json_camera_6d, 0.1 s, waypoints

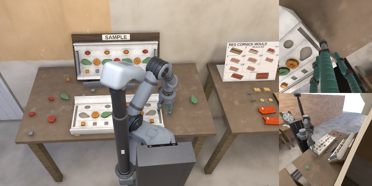R 165 123 1518, -2 65 76, 99 -11 12, 59. Base. Camera 1314, 2 -64 -76
{"arm": {"position": [0.165, 0.123, 1.518], "rotation": [-0.161, -0.753, 0.638, 0.987, -0.112, 0.117], "gripper": 0.059}, "base": [0.000, 0.000, 0.000]}

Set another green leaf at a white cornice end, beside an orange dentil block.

{"arm": {"position": [0.228, 0.094, 1.544], "rotation": [-0.039, -0.764, 0.644, 0.999, -0.020, 0.036], "gripper": 0.064}, "base": [0.000, 0.000, 0.001]}
